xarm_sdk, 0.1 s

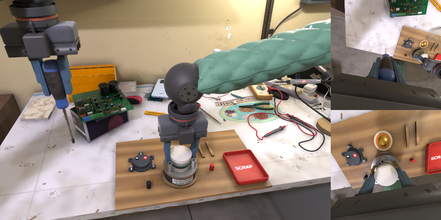R 676 -187 840, 0 0 -100, -36 -93 0, 57. L 785 44 1051, 0 1 -100, -36 -93 -1, 29. Camera 342 65 1261, 71 -43 -56, -52 -86 1
right.set_servo_cartesian([676.1, -186.6, 839.7, -179.9, 0.0, -21.3])
right.set_gripper_position(440)
left.set_servo_cartesian([785.1, 44.2, 1050.9, -179.7, 0.3, -21.0])
left.set_gripper_position(223)

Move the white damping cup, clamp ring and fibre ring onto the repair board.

right.set_servo_cartesian([675.4, -186.0, 866.1, -180.0, 0.0, -21.3])
right.set_gripper_position(372)
left.set_servo_cartesian([785.0, 44.2, 1051.4, -179.7, 0.2, -21.0])
left.set_gripper_position(0)
